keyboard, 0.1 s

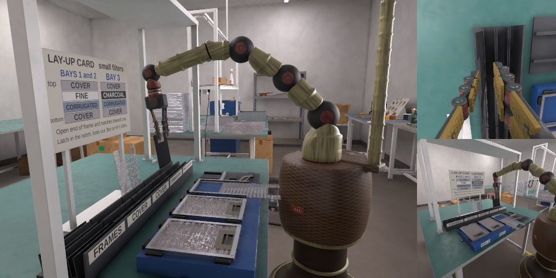R -220 192 1268, 14 99 -3, 97 -14 -21, 23. Base. Camera 1152, 0 17 98, 100 2 0

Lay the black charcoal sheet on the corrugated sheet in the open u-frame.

> a1 f10 s1 x23
